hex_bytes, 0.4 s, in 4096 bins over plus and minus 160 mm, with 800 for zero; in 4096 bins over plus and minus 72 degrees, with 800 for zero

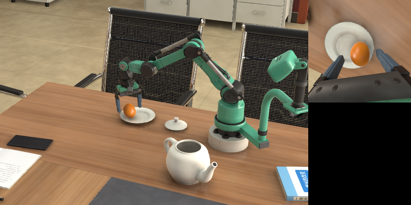R -90 898 1799, 6 100 2, -92 7 -38, 76. Camera 951, 0 44 90, 100 -1 0

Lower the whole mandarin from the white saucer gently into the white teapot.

8018067FE7FE8008F2010
